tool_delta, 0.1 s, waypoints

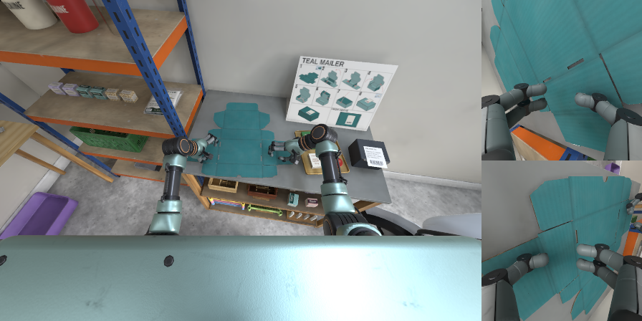R 157 660 406, -59 80 12, -78 -61 14, 37, tips 0 -26 129, 12 28 131, -12 28 131. L -137 659 444, 35 79 50, -48 61 -63, 37, tips 0 26 128, 12 -28 131, -12 -28 131. Base. Head 0 60. Camera 688, 0 87 50, 100 0 0

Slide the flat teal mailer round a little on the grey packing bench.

R504489503498502499514t500486503i500500500m500500500 L512511503501500497512t500511504i500500500m500500500 B500500500 E502501
